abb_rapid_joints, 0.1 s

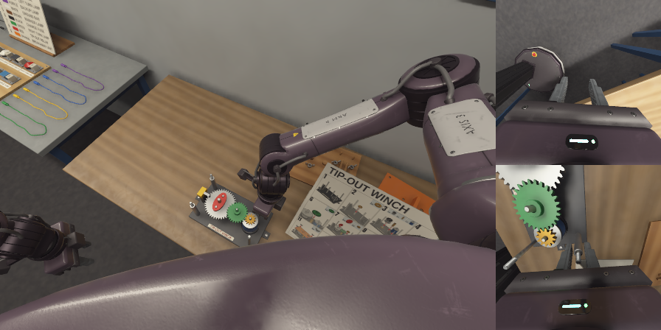R joints 81 29 -122 111 -58 -19 117, 334 -108 940, 0 0 -100, 77 -63 0, 23. L joints 93 92 -131 114 -54 -15 -145, 287 418 960, 0 0 -100, 95 32 0, 41. Torso joints 920. Base. Head -10 60. Camera 120 -9 1614, 49 -9 -87, -17 -98 0
T_ROB_R: MoveAbsJ [81.4,29.3,-121.9,110.8,-58.0,-19.4,117.5], vmax, fine, tool0;
T_ROB_R: g_MoveTo 22.8;
T_ROB_L: MoveAbsJ [93.0,92.5,-131.0,114.2,-54.3,-14.6,-144.5], vmax, fine, tool0;
T_ROB_L: g_MoveTo 41.4;
Set_torso [920.2];
Set_base [0.0,0.0,0.0];
Set_head [-10.0,60.0];

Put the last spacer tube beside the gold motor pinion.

T_ROB_R: MoveAbsJ [82.6,30.0,-120.9,112.6,-59.7,-18.8,118.7], vmax, fine, tool0;
Set_base [-0.1,-0.1,0.0];
